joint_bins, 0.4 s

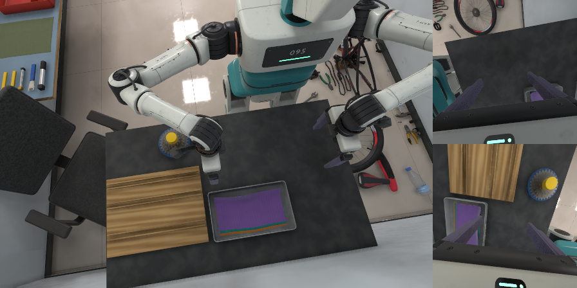R joints 102 65 -85 112 -79 104 -42, 404 -313 162, 0 0 -100, -100 0 0, 128. L joints 121 23 -107 103 -64 81 -18, 409 69 161, 1 1 -100, 100 -2 1, 128. Torso joints 370. Base. Camera 604 -306 939, -32 2 -95, 15 99 -3

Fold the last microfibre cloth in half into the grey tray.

done
